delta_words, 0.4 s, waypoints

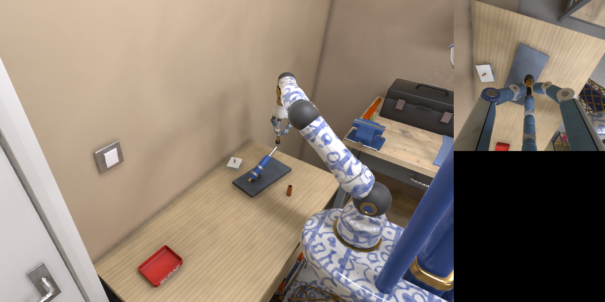R 253 747 1153, 0 100 0, 59 0 -80, 15, tips 0 -16 146, 14 8 147, -13 8 146. Base. Camera 977, 1 60 80, 100 -1 0

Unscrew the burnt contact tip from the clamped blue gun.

R right 0 ccw 3 close 13t500507500i494496500m506496500 B500500500
